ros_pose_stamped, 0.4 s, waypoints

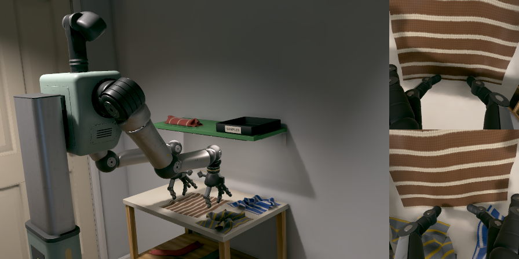R 618 -57 34, -1 5 -100, 99 14 0, 50, tips 0 -35 145, 23 102 129, 0 33 147, -23 100 131. L 593 162 32, -1 -6 -100, -99 -11 2, 50, tips 0 34 145, 23 -103 129, 0 -33 147, -23 -103 129. Base. Camera -616 -1334 701, 66 73 -18, 74 -67 -6
right_pose: {position: {x: 0.6184, y: -0.0571, z: 0.0343}, orientation: {x: -0.657, y: -0.753, z: -0.014, w: 0.019}}
right_gripper: {position: 0.0502}
right_thumb: {thumb_x: 0.0000, thumb_y: -0.0347, thumb_z: 0.1452}
right_index: {index_x: 0.0230, index_y: 0.1025, index_z: 0.1292}
right_middle: {middle_x: 0.0000, middle_y: 0.0331, middle_z: 0.1467}
right_ring: {ring_x: -0.0230, ring_y: 0.1003, ring_z: 0.1312}
left_pose: {position: {x: 0.5931, y: 0.1624, z: 0.0319}, orientation: {x: 0.746, y: -0.666, z: 0.016, w: 0.027}}
left_gripper: {position: 0.0496}
left_thumb: {thumb_x: 0.0000, thumb_y: 0.0341, thumb_z: 0.1454}
left_index: {index_x: 0.0230, index_y: -0.1027, index_z: 0.1289}
left_middle: {middle_x: 0.0000, middle_y: -0.0332, middle_z: 0.1468}
left_ring: {ring_x: -0.0230, ring_y: -0.1026, ring_z: 0.1291}
base: {forward: 0.0000, left: 0.0000, turn_left: 0.000}

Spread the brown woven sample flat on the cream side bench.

right_pose: {position: {x: 0.6187, y: -0.0541, z: 0.0203}, orientation: {x: -0.658, y: -0.753, z: -0.014, w: 0.018}}
right_gripper: {position: 0.0504}
right_thumb: {thumb_x: 0.0000, thumb_y: -0.0351, thumb_z: 0.1453}
right_index: {index_x: 0.0230, index_y: 0.1020, index_z: 0.1296}
right_middle: {middle_x: 0.0000, middle_y: 0.0333, middle_z: 0.1466}
right_ring: {ring_x: -0.0230, ring_y: 0.1034, ring_z: 0.1282}
left_pose: {position: {x: 0.5894, y: 0.1621, z: 0.0190}, orientation: {x: 0.746, y: -0.666, z: 0.016, w: 0.027}}
left_gripper: {position: 0.0502}
left_thumb: {thumb_x: 0.0000, thumb_y: 0.0352, thumb_z: 0.1452}
left_index: {index_x: 0.0230, index_y: -0.1019, index_z: 0.1296}
left_middle: {middle_x: 0.0000, middle_y: -0.0334, middle_z: 0.1468}
left_ring: {ring_x: -0.0230, ring_y: -0.1024, ring_z: 0.1293}
base: {forward: 0.0000, left: -0.0001, turn_left: 0.000}
